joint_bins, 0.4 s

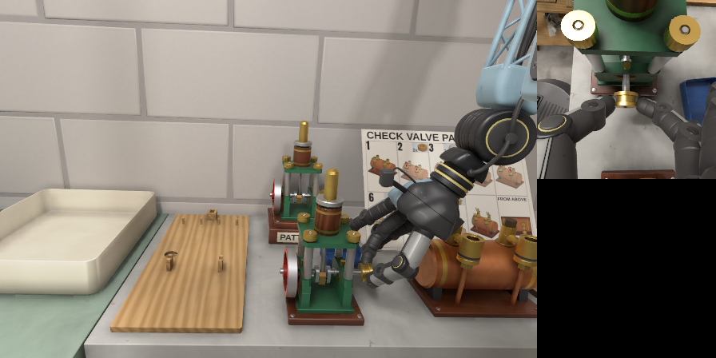R joints -7 60 12 124 94 22 -101, 465 285 74, -15 51 -85, 95 32 2, 25, tips 0 -26 176, 30 107 171, 0 22 178, -30 94 176. Torso joints 775. Base. Camera -63 310 376, 91 29 -29, 32 -95 4

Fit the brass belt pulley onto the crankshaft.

127 129 128 128 130 128 127 17 128 128 128 128 128 128 128 128 128 128 128 128 128 128 128 128
